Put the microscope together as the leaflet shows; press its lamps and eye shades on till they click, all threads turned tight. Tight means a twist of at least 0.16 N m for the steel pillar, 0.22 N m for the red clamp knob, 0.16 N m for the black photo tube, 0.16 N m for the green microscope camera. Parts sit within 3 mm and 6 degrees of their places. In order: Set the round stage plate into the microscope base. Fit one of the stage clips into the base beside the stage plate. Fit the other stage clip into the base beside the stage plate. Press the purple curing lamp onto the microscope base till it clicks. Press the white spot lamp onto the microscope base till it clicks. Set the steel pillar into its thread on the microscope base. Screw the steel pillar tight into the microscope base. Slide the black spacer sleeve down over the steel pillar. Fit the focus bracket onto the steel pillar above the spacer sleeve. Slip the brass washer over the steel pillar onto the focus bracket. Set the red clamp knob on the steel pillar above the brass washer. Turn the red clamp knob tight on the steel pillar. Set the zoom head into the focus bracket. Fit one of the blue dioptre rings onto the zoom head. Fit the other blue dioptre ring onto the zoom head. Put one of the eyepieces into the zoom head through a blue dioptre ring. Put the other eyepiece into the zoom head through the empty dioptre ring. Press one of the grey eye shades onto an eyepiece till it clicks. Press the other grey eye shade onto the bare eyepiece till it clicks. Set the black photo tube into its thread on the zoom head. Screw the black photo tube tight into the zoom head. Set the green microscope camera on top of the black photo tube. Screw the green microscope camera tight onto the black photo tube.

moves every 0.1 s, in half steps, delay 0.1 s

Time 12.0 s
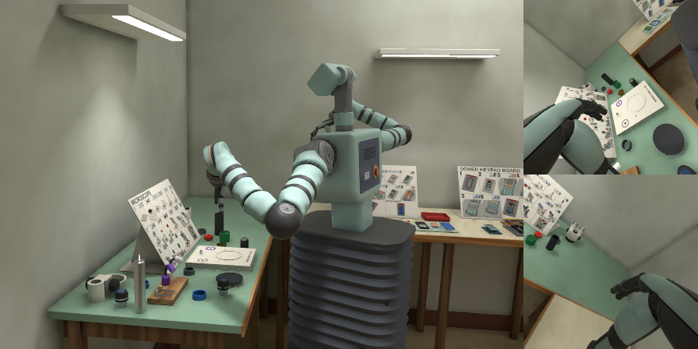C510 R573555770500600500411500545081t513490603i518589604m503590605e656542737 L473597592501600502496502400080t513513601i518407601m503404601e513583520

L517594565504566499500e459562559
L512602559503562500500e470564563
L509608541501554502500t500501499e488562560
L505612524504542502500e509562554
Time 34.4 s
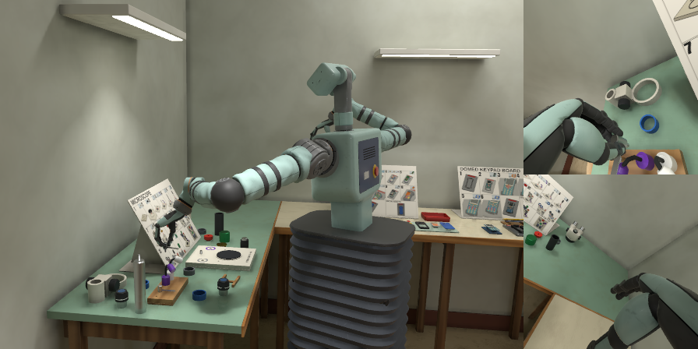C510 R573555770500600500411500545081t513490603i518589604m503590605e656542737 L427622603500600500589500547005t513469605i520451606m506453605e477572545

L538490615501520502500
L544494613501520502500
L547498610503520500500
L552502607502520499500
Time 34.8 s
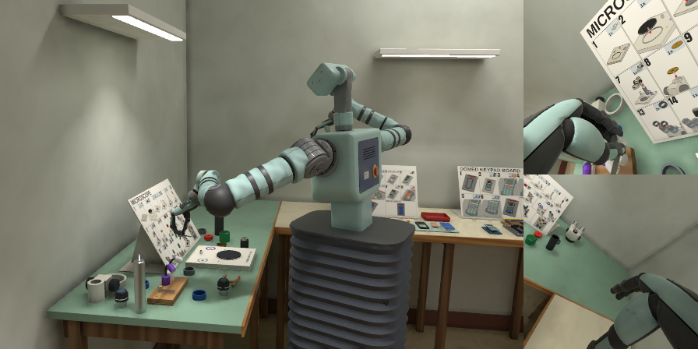C510 R573555770500600500411500545081t513490603i518589604m503590605e656542737 L437621629500600501595500532005t513469605i520451606m506453605e472579562

L558506605502520499500
L561512602503520500500
L565518598503518500500
L571526592501518502500
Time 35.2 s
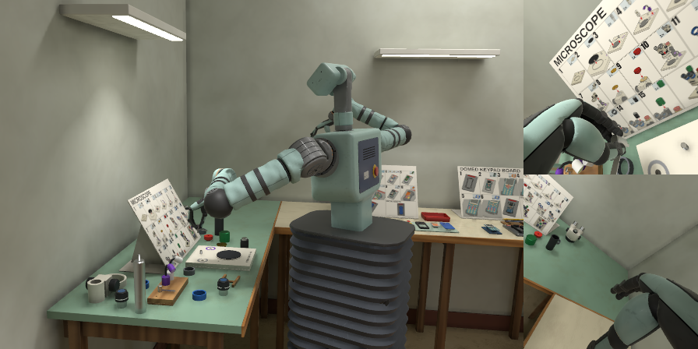C510 R573555771500600500411500545081t513490603i518589604m503590605e656542737 L448624650500600501598500519005t513469605i520451606m506453605e471586581

L573534585501518502500e516526576
L569546573502514499500e520524565
L559556558502512499500
L541556537503510500500
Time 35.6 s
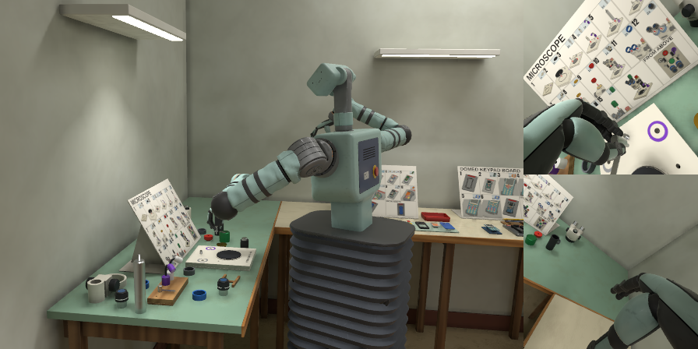C510 R573555771500600500411500545081t513490603i518589604m503590605e656542737 L463633668500600501600500508005t513469605i520451606m506453605e476592597

L522554516503508500500
L510544503
L503532498
L500516497
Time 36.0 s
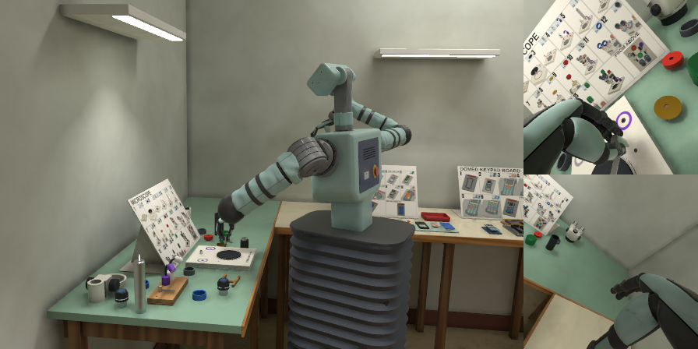C510 R573555770500600500411500545081t513490603i518589604m503590605e656542737 L468644672500600502600500503005t513469605i520451606m506453605e479595598

hold
hold
hold
hold
hold
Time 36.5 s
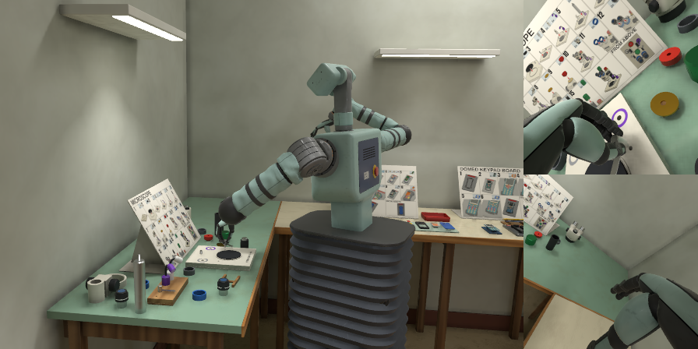C510 R573555771500600500411500545081t513490603i518589604m503590605e656542737 L468646672500600502600500503005t513469605i520451606m506453605e479595598

hold
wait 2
L501500494
L501504494502498499500
L502506496
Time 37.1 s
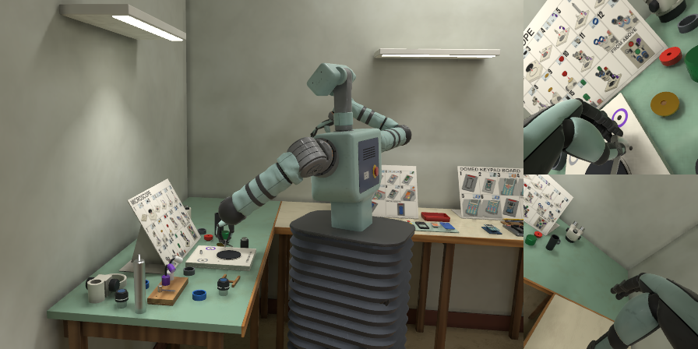C510 R573555771500600500411500545081t513490603i518589604m503590605e656542737 L468647672500600502600500504005t513469605i520451606m506453605e479596598

L502506496502498499500
L500506497
L500506497
L502508499
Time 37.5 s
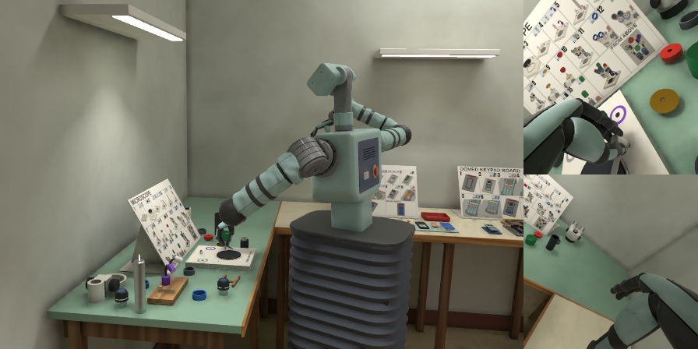C510 R573555771500600500411500545081t513490603i518589604m503590605e656542737 L468648672500600503600499505005t513469605i520451606m506453605e480596598

L502508499
L500506497
L500506497
L500504497
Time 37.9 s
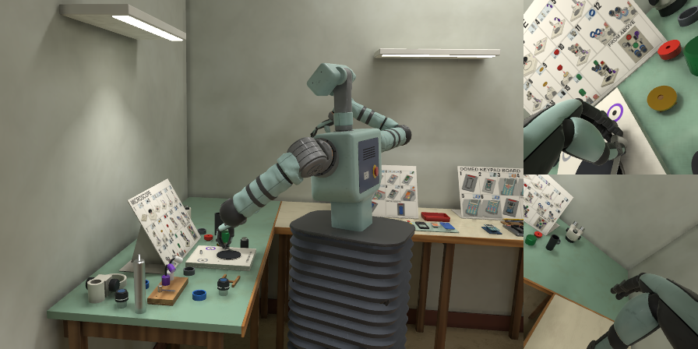C510 R573555771500600500411500545081t513490603i518589604m503590605e656542737 L468651672500600503600499505005t513469605i520451606m506453605e480597598

L500502497
L500498497
hold
hold
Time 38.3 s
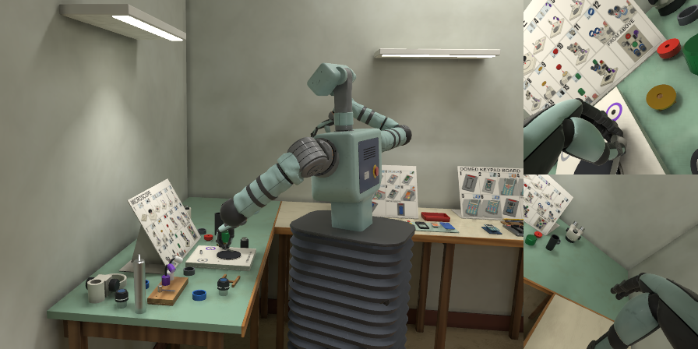C510 R573555771500600500411500545081t513490603i518589604m503590605e656542737 L468651672500600503600499505005t513469605i520451606m506453605e480597598

hold
hold
hold
Lt501495499i499504499m500502500
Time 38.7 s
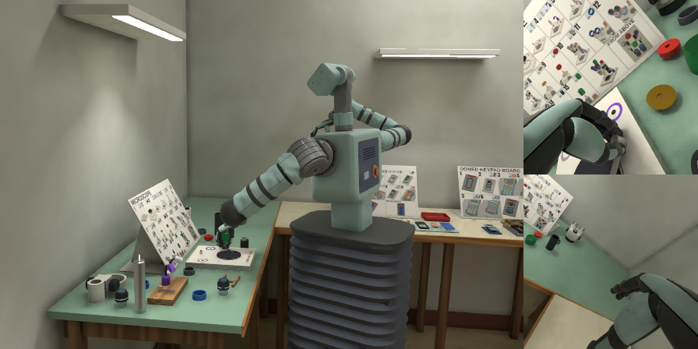C510 R573555771500600500411500545081t513490603i518589604m503590605e656542737 L468651672500600503600499505005t513469605i520451606m506453605e480597598

Lt500499500i500501500m500501500
Lt500501500i500499500m500499500
Lt500501500i500498500m500498500
Lt500502500i500498500m500497500
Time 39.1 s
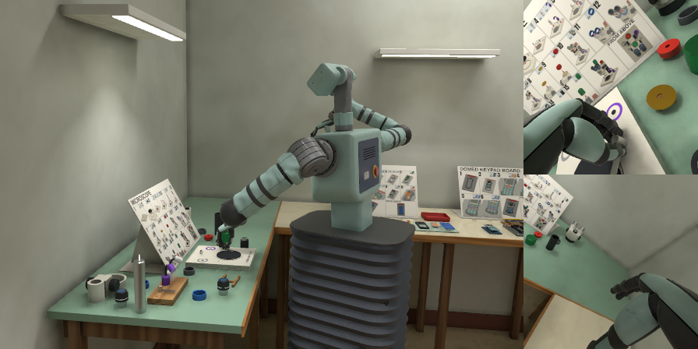C510 R573555771500600500411500545081t513490603i518589604m503590605e656542737 L468651672500600503600499505008t512471605i521450606m506452606e480597598

Lt500502500i500497500m500496500
Lt500506499i499494499m500493499
Li499496499
Lt500504500m500496500
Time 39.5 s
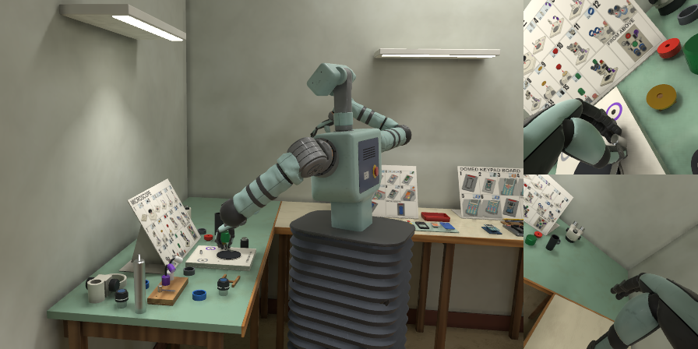C510 R573555771500600500411500545081t513490603i518589604m503590605e656542737 L468651672500600503600499505017t512476604i520445605m506446605e480597598

hold
L502490499
L500476497
L500466497
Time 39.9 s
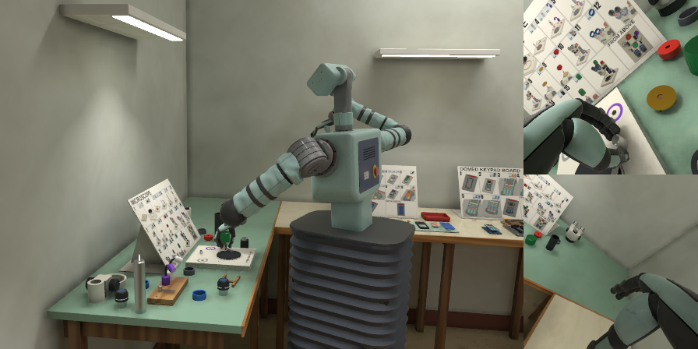C510 R573555771500600500411500545081t513490603i518589604m503590605e656542737 L468649672500600503600499505020t512477605i520444605m506444605e480597597

L502462499
L502460499
L499454498
L500452497
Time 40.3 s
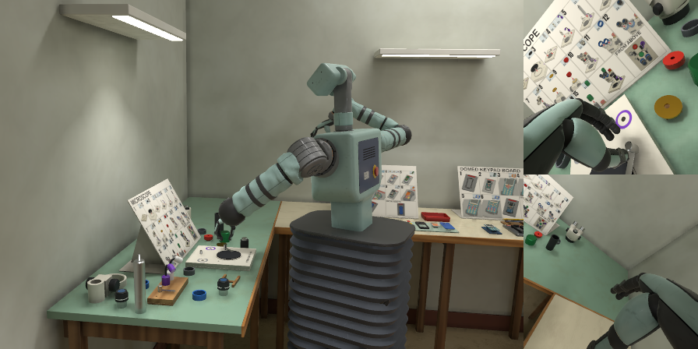C510 R573555771500600500411500545081t513490603i518589604m503590605e656542737 L468639672500600503600499504020t512477605i520444605m506444605e479596597

L500462497e492490503
L500474497
hold
hold
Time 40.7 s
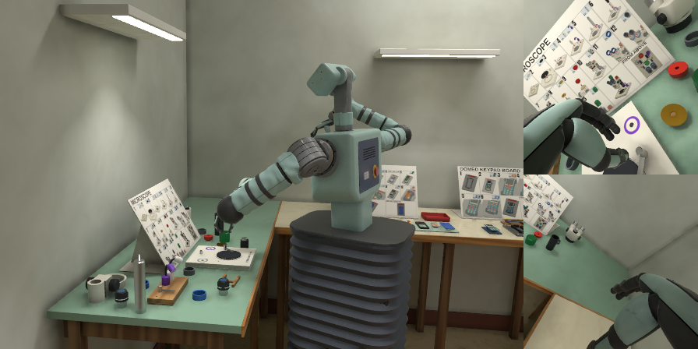C510 R573555771500600500411500545081t513490603i518589604m503590605e656542737 L468635672500600503600499504020t512477605i520444605m506444605e478594597

hold
B500500497
B499500485
B499499467
B498499452
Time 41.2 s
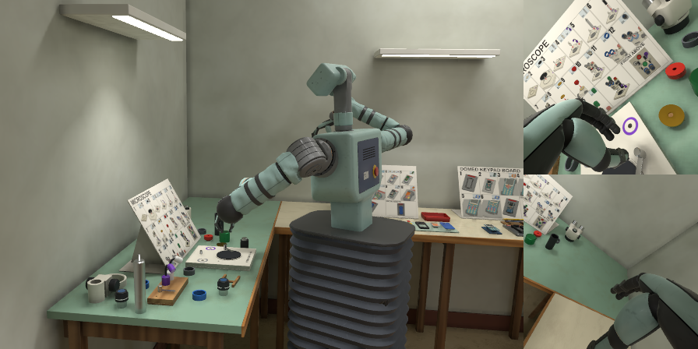C510 R580555770500600500413500549081t513490603i518589604m503590605e662542733 L470635677501600503600499499020t512477605i520444605m506444605e477594603

B498499446
B498499449
B498499459
B499499476
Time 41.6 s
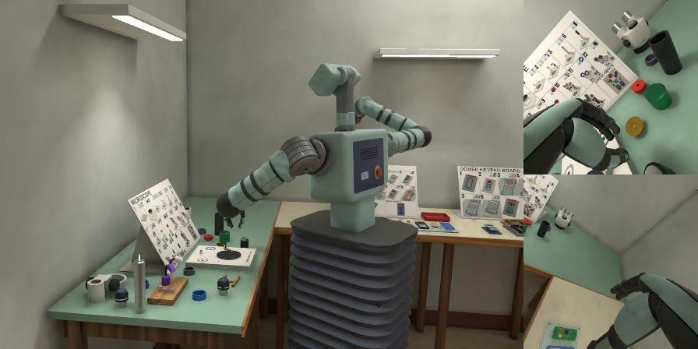C510 R601555769500600500421500561081t513490603i518589604m503590605e678542719 L479635692501600503599500486020t512477605i520444605m506444605e475594618

hold
hold
hold
L501496498
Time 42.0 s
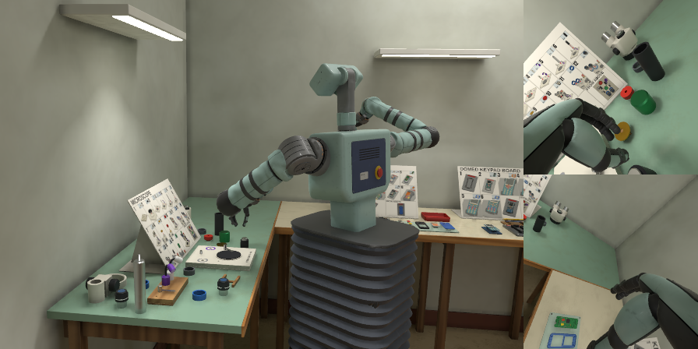C510 R604555768500600500422500563081t513490603i518589604m503590605e679542718 L481635694501600503599499483020t512477605i520444605m506444605e475594620

hold
hold
hold
hold
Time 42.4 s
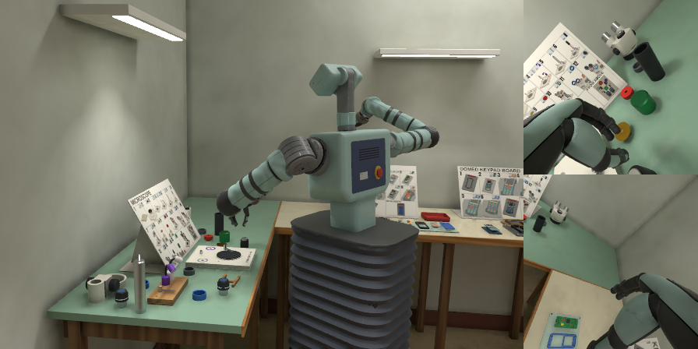C510 R605555768500600500422500563081t513490603i518589604m503590605e679542718 L481635694501600503599499483020t512477605i520444605m506444605e475594620

B501499500
B506492500
B514482501
B520475502
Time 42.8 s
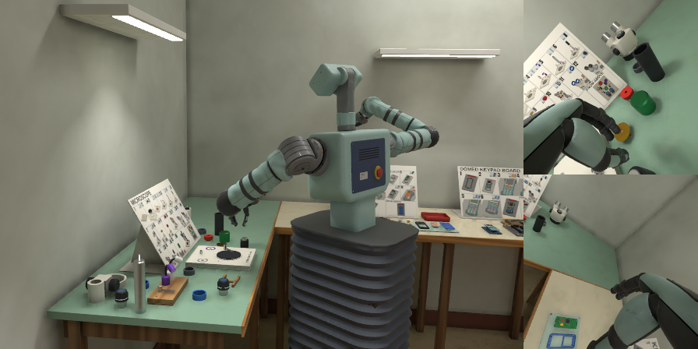C510 R605554770500600501422499563081t513490603i518589604m503590605e679542723 L481634696501600503599499483020t512477605i520444605m506444605e476594625

B520476501
B513485501
hold
hold
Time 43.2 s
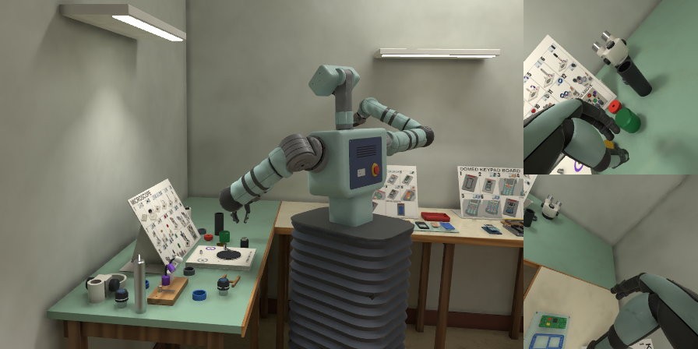C510 R605557786500600499422501562081t513490603i518589604m503590605e679542732 L481635710501600501599499484020t512477605i520444605m506444605e476594633

hold
hold
hold
hold
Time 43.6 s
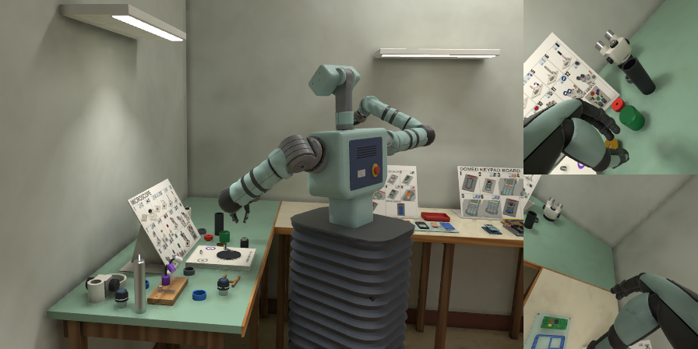C510 R605554780500600501422499562081t513490603i518589604m503590605e679542732 L481634706501600503599499484020t512477605i520444605m506444605e476594633

hold
hold
hold
L500494494
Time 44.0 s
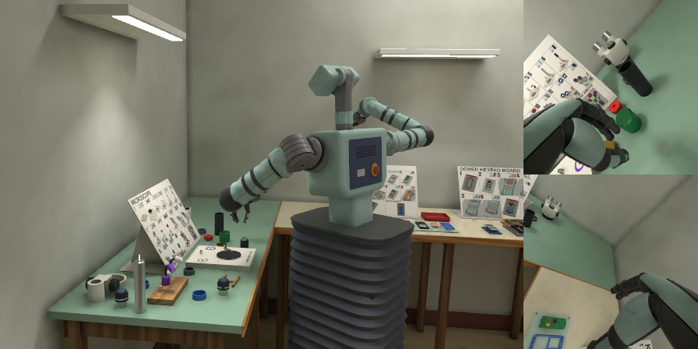C510 R605555782500600500422500562081t513490603i518589604m503590605e679542732 L481635708501600503599499484020t512477605i520444605m506444605e476594633

L500478500
L502460501
L501448498
L500442497
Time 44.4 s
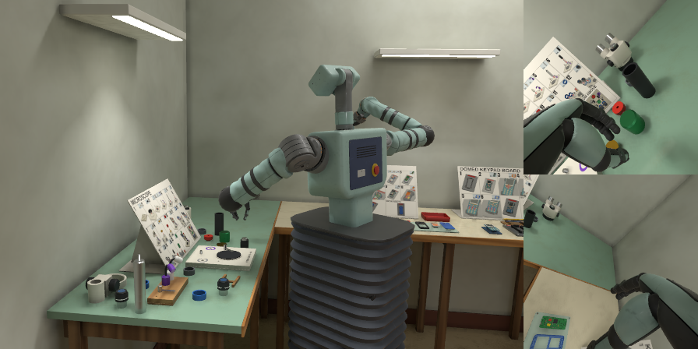C510 R605555782500600500422500562081t513490603i518589604m503590605e679542732 L481629708501600503599499484020t512477605i520444605m506444605e476593634

L500450497
L501464496
L500480497
hold
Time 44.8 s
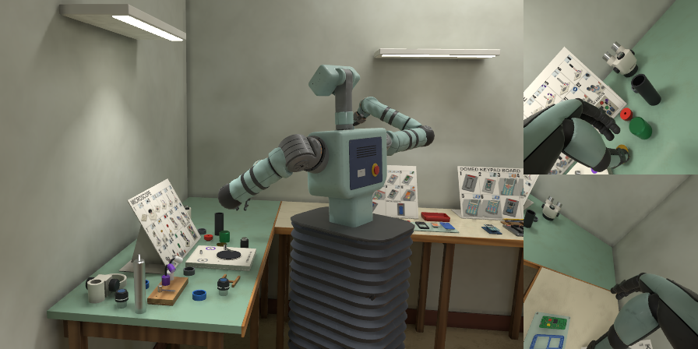C510 R605555782500600500422500562081t513490603i518589604m503590605e679542732 L481620707501600503599499484020t512477605i520444605m506444605e475592635

hold
hold
hold
L501498496497502500500
L501500493493508499500
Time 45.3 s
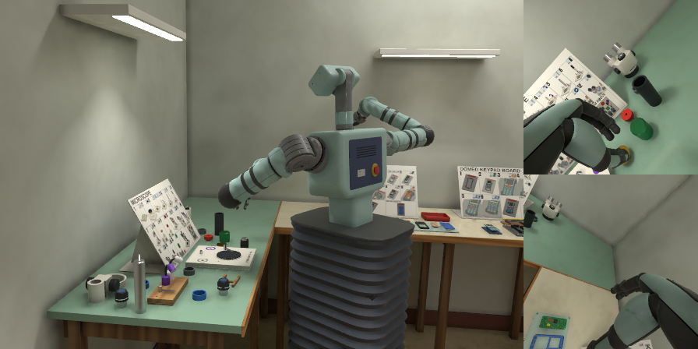C510 R605555782500600500422500562081t513490603i518589604m503590605e679542732 L481620708501600502599499483020t512477605i520444605m506444605e475591635

L501504490486514498500
L502508486479522497500
L501510480473530495500e488486498
L500512476464538493500e487482500
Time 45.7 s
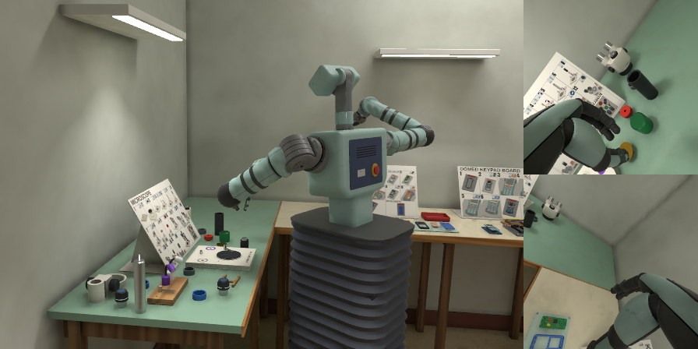C510 R605555782500600500422500562081t513490603i518589604m503590605e679542732 L482622705502599489595495470020t512477605i520444605m506444605e473590635

L499512473458546491500e489484501
L498510469455552488500e487482500
L496510462452556483500e486480498
L494506461449562480500e486478498
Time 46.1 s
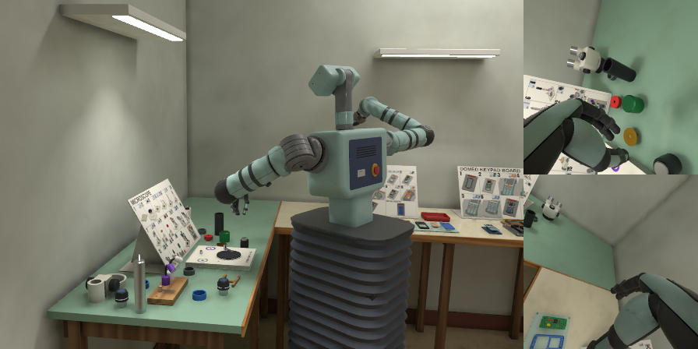C510 R605555782500600500422500562081t513490603i518589604m503590605e679542732 L481624698499590457578473443020t512477605i520444605m506444605e470586634

L491502458447570476500e486478498
L488498458449574470500e484476497
L485496459452576464500e485474495
L484492460453580460500e485472495
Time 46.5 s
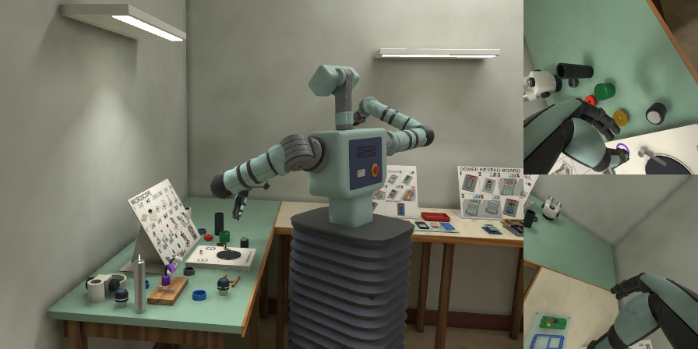C510 R605555782500600500422500562081t513490603i518589604m503590605e679542732 L478625688483569429532436430020t512477605i520444605m506444605e467580633

L481488463457582455500e485472495
L482486466463580450500e485472495
L479484472470580446500e485470495
L481486476477578444500e485470495
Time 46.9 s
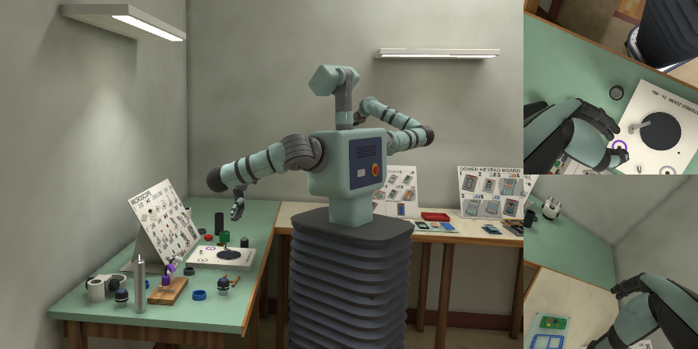C510 R605555782500600500422500562081t513490603i518589604m503590605e679542732 L474622681459557429467418454020t512477605i520444605m506444605e464574632

L483484480484576442500e487472494
L485484484491572440500e488472495
L486484488497568439500e490472494
L488484492504564443500e491474495
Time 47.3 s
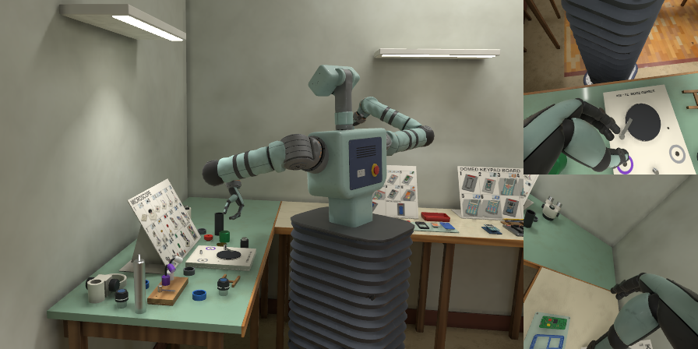C510 R605555782500600500422500562081t513490603i518589604m503590605e679542732 L470620678452571449418442496020t512477605i520444605m506444605e461568630

L493486496510556445500e492476494
L496484499513552448500e492476494
L497484500517548452500e494478495
L497484503519540456500e494482495
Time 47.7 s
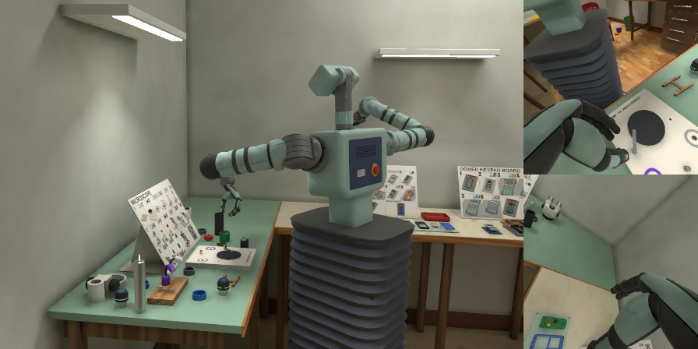C510 R605555782500600500422500562081t513490603i518589604m503590605e679542732 L469617679472593477408481535020t512477605i520444605m506444605e459562629

L500484503518534463500e495484496
L500486503519530469500e495486496
L500486503518524473500e497486497
L502490501514516480500e498492499
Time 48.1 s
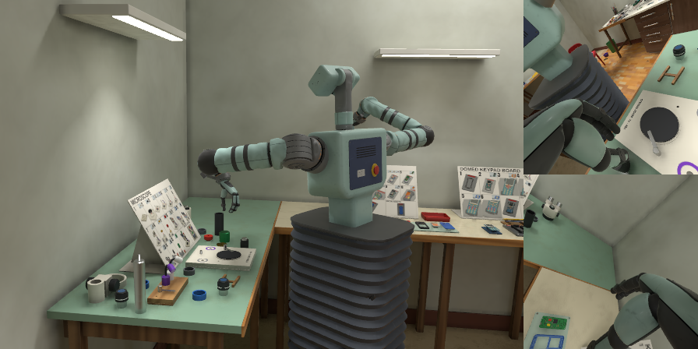C510 R605555782500600500422500562081t513490603i518589604m503590605e679542732 L469615680492599493415497553020t512477605i520444605m506444605e458559627

L502490501510512488500e498496499
L500494500506508492500e500498500
hold
hold
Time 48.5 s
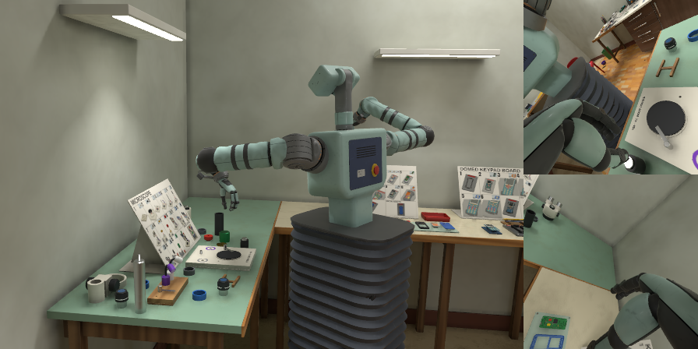C510 R605555782500600500422500562081t513490603i518589604m503590605e679542732 L470614681500600500420500559020t512477605i520444605m506444605e458558627

hold
hold
L509496474i500499500m500499500
L519494447
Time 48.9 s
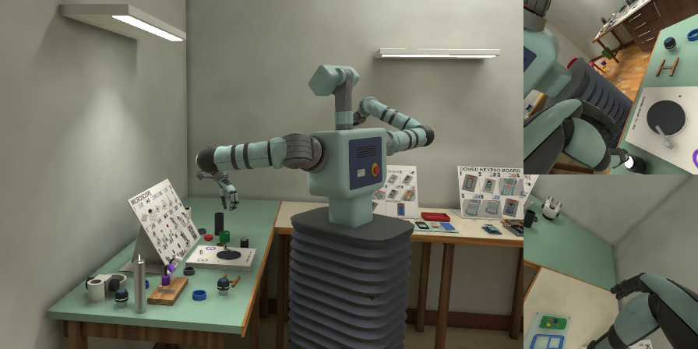C510 R605555782500600500422500562081t513490603i518589604m503590605e679542732 L471614679500600500419500559021t512477605i520444605m506444605e457558625

L524496420
L525498397
L519500385
L512502381
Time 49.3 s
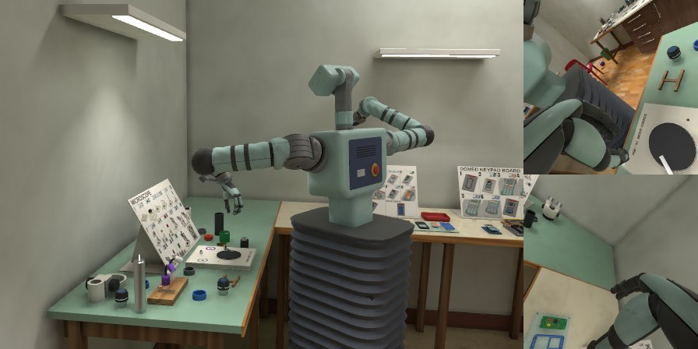C510 R605555782500600500422500562081t513490603i518589604m503590605e679542732 L475614659499600501420499559021t512477605i520443605m506443605e455557604

L505502380
L498502380
L486504381
L475506381
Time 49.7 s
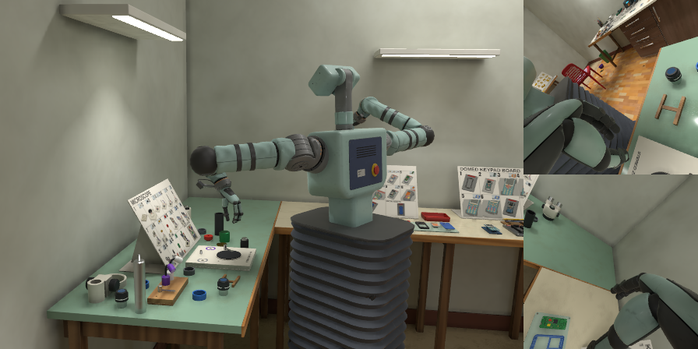C510 R605555782500600500422500562081t513490603i518589604m503590605e679542732 L474615633500600501419499559021t512477605i520443605m506443605e460551580

L465508384
L457510387
L449510393
L439512398
